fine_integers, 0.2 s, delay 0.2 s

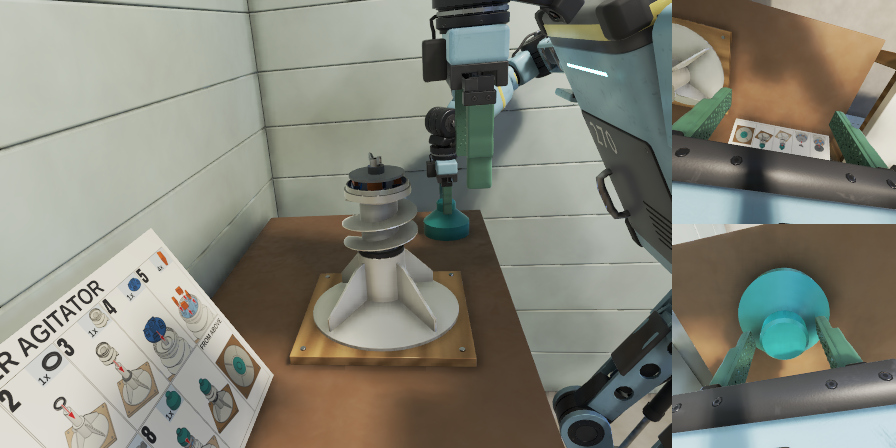R 328 -465 76, 0 1 -100, -5 100 1, 68. L 341 265 380, 0 0 -100, 0 100 0, 110. Base. Camera 394 762 507, 17 -92 -36, -99 -14 -9
32820,-46484,7591,760,-31366,-110,6792,34145,26484,37987,-5,31410,-22,11000,0,0,0

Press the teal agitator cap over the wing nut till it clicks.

32781,-46477,7608,764,-31416,-98,1661,34157,26514,38004,-6,31409,-26,11000,15,-13,1
